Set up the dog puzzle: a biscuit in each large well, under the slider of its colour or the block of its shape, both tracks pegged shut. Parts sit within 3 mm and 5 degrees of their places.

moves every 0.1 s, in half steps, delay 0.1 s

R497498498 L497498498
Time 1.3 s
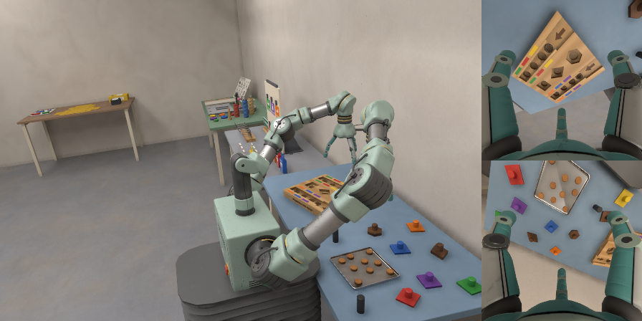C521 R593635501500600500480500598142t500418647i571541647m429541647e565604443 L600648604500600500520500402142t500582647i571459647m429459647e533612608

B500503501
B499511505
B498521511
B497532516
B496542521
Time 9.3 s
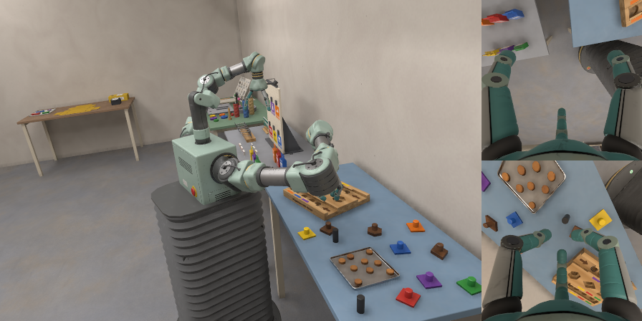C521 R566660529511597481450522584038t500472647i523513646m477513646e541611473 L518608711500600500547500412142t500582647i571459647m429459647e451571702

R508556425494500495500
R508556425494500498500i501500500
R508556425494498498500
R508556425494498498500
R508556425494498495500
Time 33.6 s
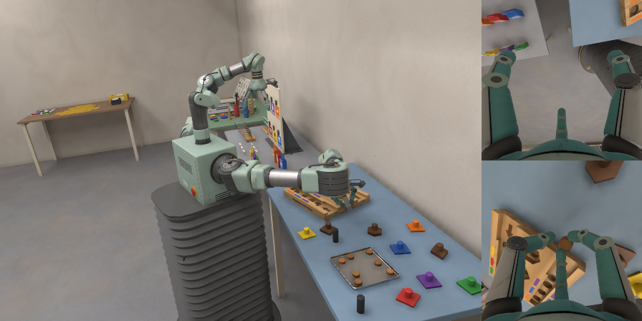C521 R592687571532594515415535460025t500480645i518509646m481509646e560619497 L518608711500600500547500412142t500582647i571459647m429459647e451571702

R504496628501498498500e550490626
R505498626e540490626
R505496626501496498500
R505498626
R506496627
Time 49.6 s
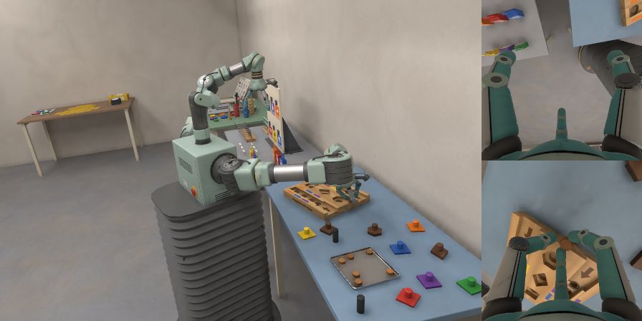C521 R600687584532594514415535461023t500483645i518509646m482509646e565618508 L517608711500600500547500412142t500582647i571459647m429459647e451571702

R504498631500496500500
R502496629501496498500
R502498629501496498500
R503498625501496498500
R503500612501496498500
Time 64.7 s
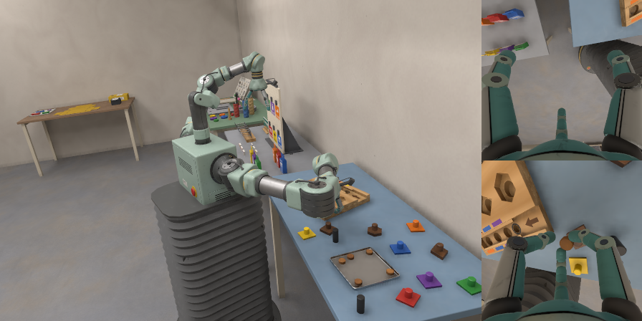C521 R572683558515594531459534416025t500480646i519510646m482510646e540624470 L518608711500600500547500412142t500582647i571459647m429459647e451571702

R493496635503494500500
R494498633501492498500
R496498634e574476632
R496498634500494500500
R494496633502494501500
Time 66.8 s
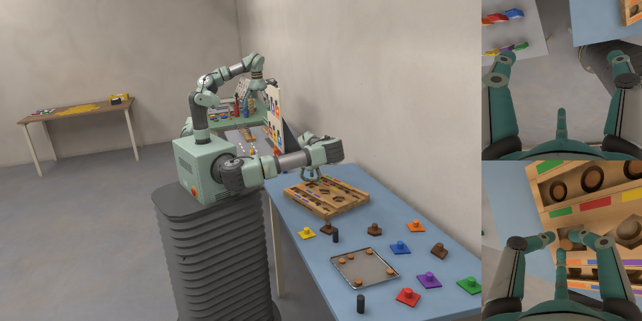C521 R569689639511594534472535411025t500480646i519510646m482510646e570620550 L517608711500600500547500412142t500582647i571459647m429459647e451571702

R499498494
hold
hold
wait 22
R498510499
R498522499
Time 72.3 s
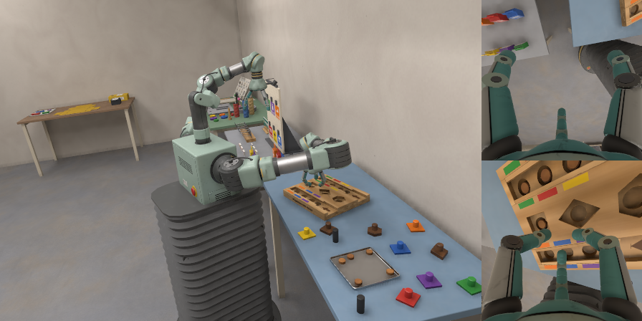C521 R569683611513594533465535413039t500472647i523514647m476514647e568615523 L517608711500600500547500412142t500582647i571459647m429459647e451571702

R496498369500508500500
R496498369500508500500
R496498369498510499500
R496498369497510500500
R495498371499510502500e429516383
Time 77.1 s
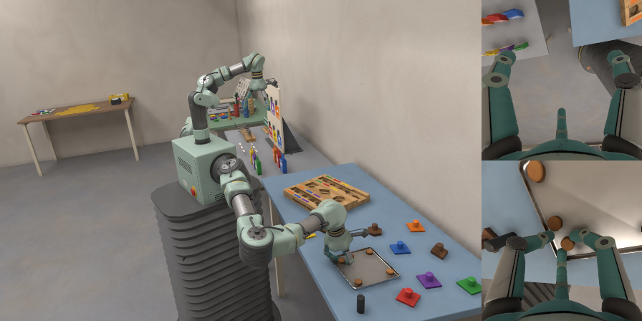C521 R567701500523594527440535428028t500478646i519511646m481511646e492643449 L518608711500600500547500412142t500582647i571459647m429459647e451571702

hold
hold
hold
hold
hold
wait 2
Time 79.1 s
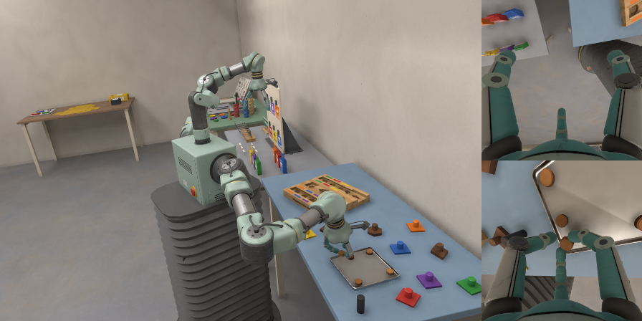C521 R567690503524593527438536430023t500482645i518509646m482509646e494642449 L517608711500600500547500412142t500582647i571459647m429459647e451571702

R511444603500510500500
R513468622500510500500
R512484630500512500500
R513494632500512500500
R513496632500512500500
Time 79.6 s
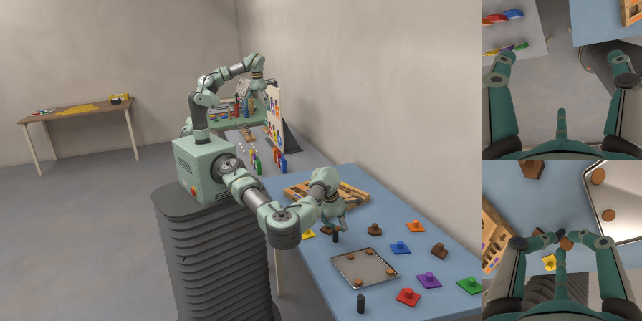C521 R570683526525594524433535435023t500482645i518509646m482509646e512635454 L518608711500600500547500412142t500582647i571459647m429459647e451571702

R513496632500510500500
R514496631501510498500
R513496632503512500500e624446608
R513496632503512500500e615446619
R514496631500512500500
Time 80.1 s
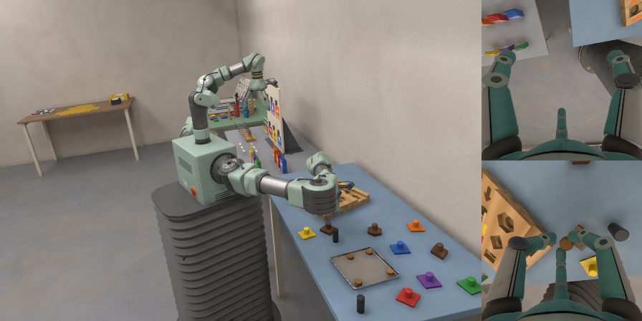C521 R574683556527594522427535441023t500482645i518509646m482509646e541623472 L518608711500600500547500412142t500582647i571459647m429459647e451571702

R512498630500512500500
R512498630500512500500
R514498631503512500500
R514496631501510498500
R514498631501510498500e545490640
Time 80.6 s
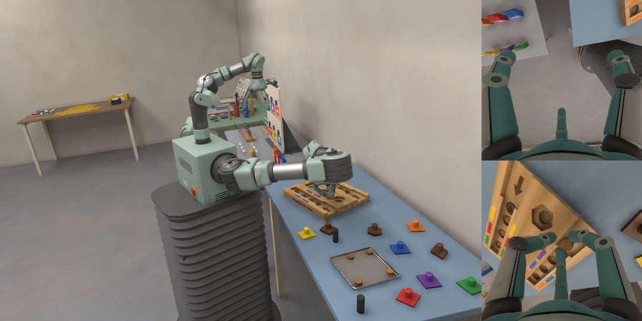C521 R578683586529594519422535448023t500482645i518509646m482509646e562615502 L518608711500600500547500412142t500582647i571459647m429459647e451571702

R512502630500510500500e534494644
R513508625500512500500e524502634
R511522603501512498500e515516616
R507530575501510498500
R503524541
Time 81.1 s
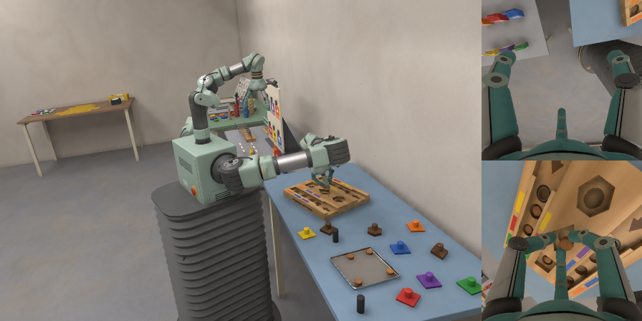C521 R581687615531594516418535455023t500482645i518509646m482509646e570615537 L517608711500600500547500412142t500582647i571459647m429459647e451571702

hold
hold
hold
hold
hold
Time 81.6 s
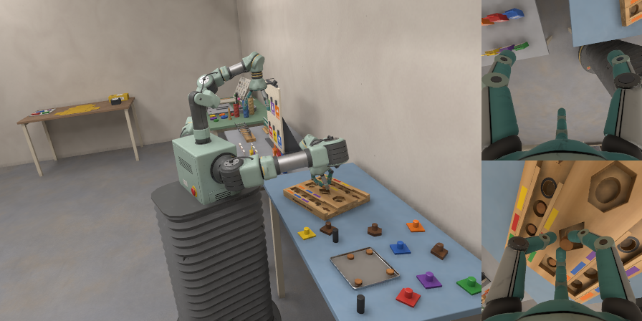C521 R582688617531594516417535456023t500482645i518509646m482509646e570617539 L517608711500600500547500412142t500582647i571459647m429459647e450571702

hold
R500498497
hold
R499498494
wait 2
R498498499
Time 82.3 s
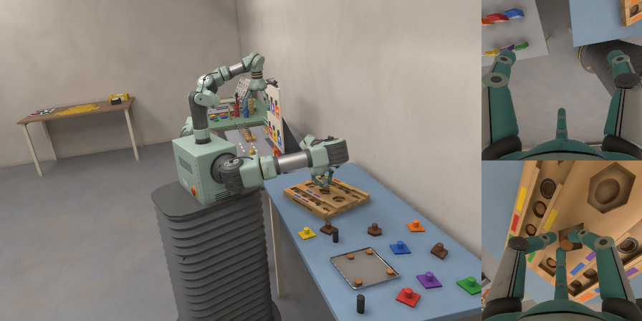C521 R582689617531594516417535456023t500482645i518509646m482509646e570617539 L517608711500600500547500412142t500582647i571459647m429459647e451571702

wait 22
R498510499
R498522499
R498526499
R498518499
hold
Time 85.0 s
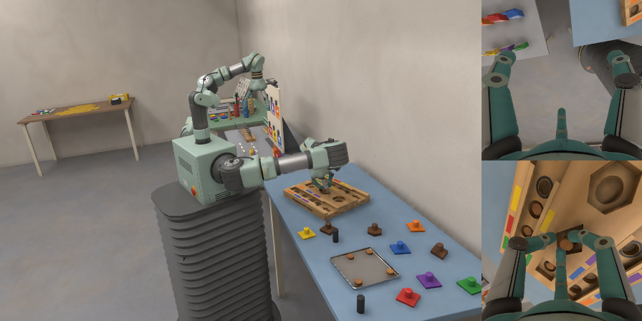C521 R582693617531594516417535456023t500482645i518509646m482509646e570619540 L517608711500600500547500412142t500582647i571459647m429459647e451571702

R498502499
hold
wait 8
Rt500499500i498500499m502500499
Rt500495500i501502500m499502500
Rt500493501i504503501m496504501
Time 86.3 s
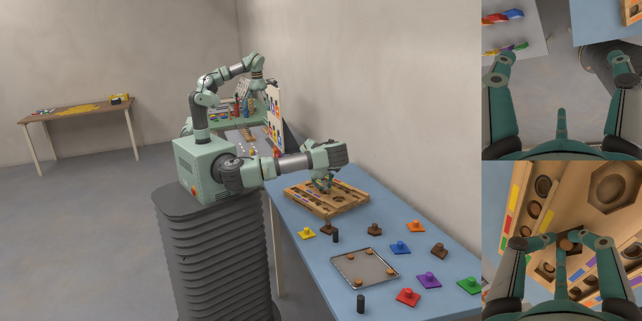C521 R582693617531594516417535456024t500481645i518510646m482509646e570620540 L517608711500600500547500412142t500582647i571459647m429459647e451571702

Rt500493501i504503501m496504501
Rt500496501i504503501m496503501
hold
Ri501501500m499501500
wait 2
R500478497t500499500i501500500m499500500
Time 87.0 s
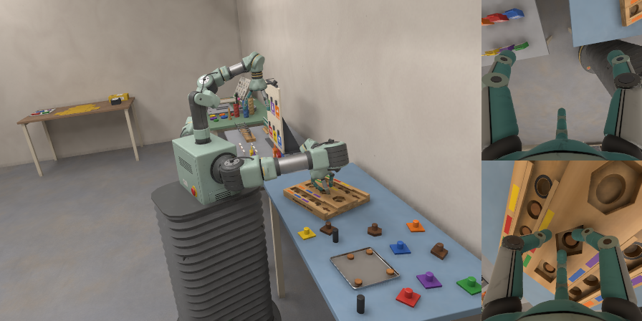C521 R582693617531594516417535456037t500474647i523513647m477513647e570620540 L517608711500600500547500412142t500582647i571459647m429459647e451571702

R499458492
R496446466502490501500
R494450434500480500500
R494464401500474500500
R493478383500470500500
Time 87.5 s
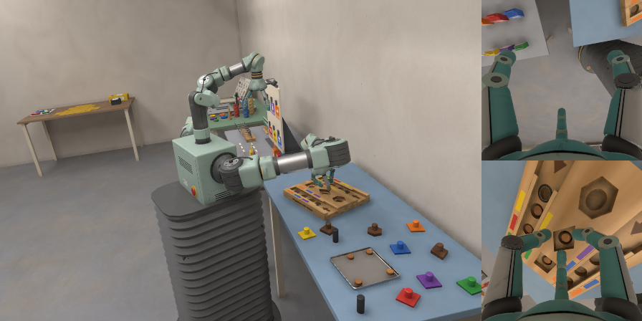C521 R581685610530594519421535450039t500473647i524513647m476513647e570615532 L517608711500600500547500412142t500582647i571459647m429459647e451571702

R494490373500470500500
R492496371500470500500
R494498373500470500500
R492498374500470500500e436514368
R492498374500470500500
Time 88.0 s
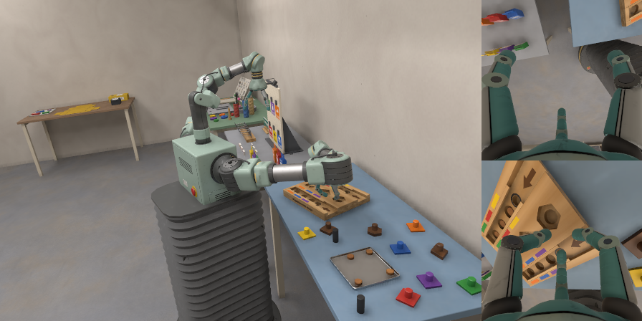C521 R580683582525593525435536433039t500473647i524513647m476513647e561616500 L517608711500600500547500412142t500582647i571459647m429459647e451571702

R491496376500472500500
R490498375499470502500
R491498373499470502500
R492498374500470500500
R494498375500470500500
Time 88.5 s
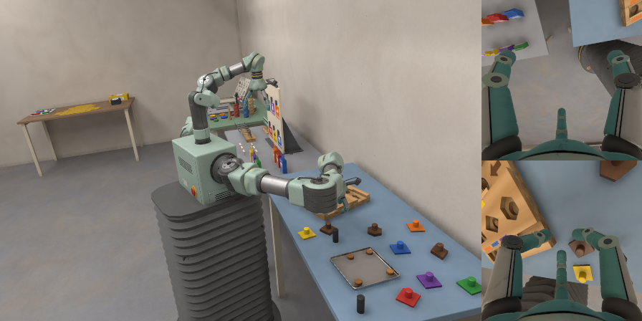C521 R578683553518594531452535420039t500473647i524513647m476513647e542622472 L517608711500600500547500412142t500582647i571459647m429459647e451571702

R492498374498470499500
R492498374498470499500
R491500376498470499500e423538459
R491508379497468500500e434534468
R492524384500468500500e446526478
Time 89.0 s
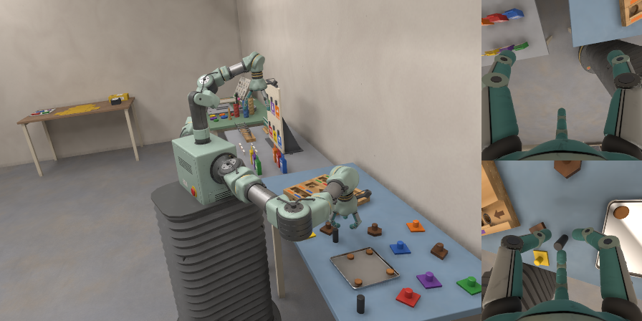C521 R577684521510593534474536410039t500473647i524513647m476513647e517634456 L517608711500600500547500412142t500582647i571459647m429459647e451571702

R493540393500468500500e457518484
R494556421498470499500e478510493
R496560453498472499500
R498542480498480499500
hold
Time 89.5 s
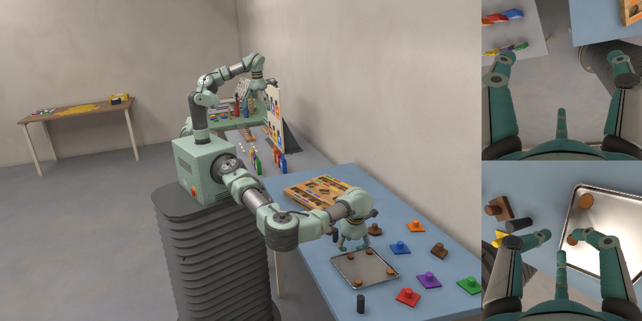C521 R576695505502593536493536407039t500473647i524513647m476513647e511637453 L517608711500600500547500412142t500582647i571459647m429459647e451571702

hold
R497496500
hold
hold
hold
R498496503
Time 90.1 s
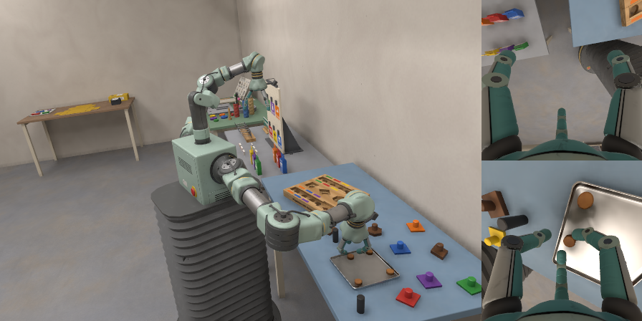C521 R576696505502594535495535407039t500473647i524513647m476513647e511636453 L517608711500600500547500412142t500582647i571459647m429459647e451571702

hold
hold
hold
R492502501
R490508500
R490516500
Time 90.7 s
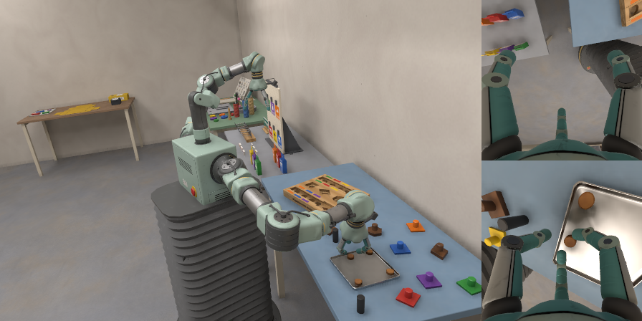C521 R575697505502594535495535407039t500473647i524513647m476513647e511636453 L518608711500600500547500412142t500582647i571459647m429459647e451571702

R493518499
R494518501
R497514500
hold
hold
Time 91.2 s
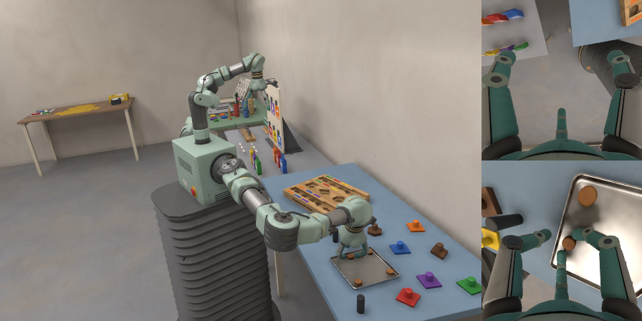C521 R575701505502594535495535407039t500473647i524513647m476513647e510637453 L518608711500600500547500412142t500582647i571459647m429459647e451571702

R497498500
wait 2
Rm500501500
Rt500504500i496498500m504498500
Rt500509500i493496500m507496500
R497496500500502500500t500504499i495498499m505498499
Rt500504499i495498498m505497498
Rt500503499i495498498m505498498
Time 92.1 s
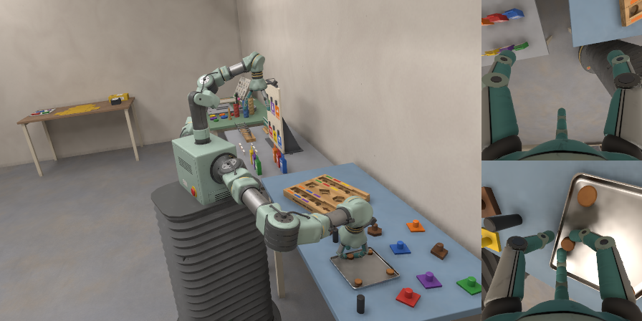C521 R575701505502594535495535407027t500479646i519511647m481511647e511637453 L518608711500600500547500412142t500582647i571459647m429459647e451571702

hold
hold
hold
Ri496499499
hold
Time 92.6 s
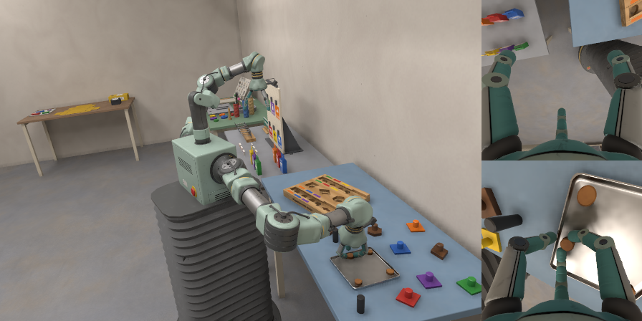C521 R575701505502594535495535407023t500482645i518509646m482510646e510637453 L518608711500600500547500412142t500582647i571459647m429459647e451571702

hold
hold
hold
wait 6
R497476500
R499452504500502500500
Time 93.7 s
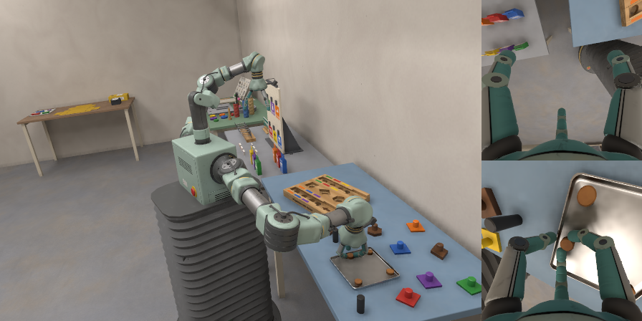C521 R575701505502594535495535407023t500482645i518509646m482510646e510637453 L518608711500600500547500412142t500582647i571459647m429459647e451571702

R501428521500508500500
R505422545500512500500
R510432577500516500500
R517452605500518500500
R520472620500518500500
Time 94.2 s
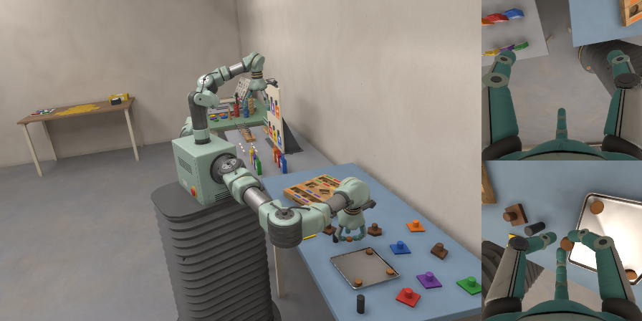C521 R576687514505594535487535407023t500482645i518509646m482510646e513634454 L517608711500600500547500412142t500582647i571459647m429459647e451571702

R520486626500518500500
R519494627500518500500
R519496627500518500500
R521496629500518500500e596456576
R519496627501518498500
